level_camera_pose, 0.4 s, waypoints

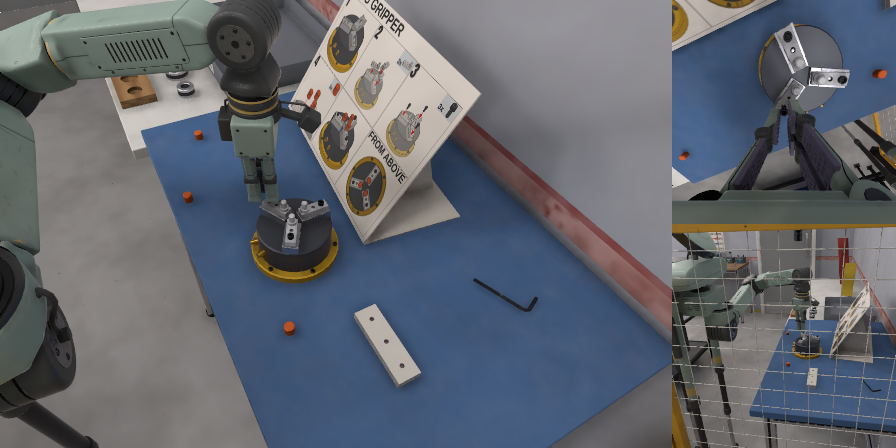R -92 486 495, 0 100 0, 2 0 -100, 9. Camera 601, 3 75 66, 100 -4 0
R477621374500600500502500400009

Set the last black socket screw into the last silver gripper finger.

R477624374500600500502500400006
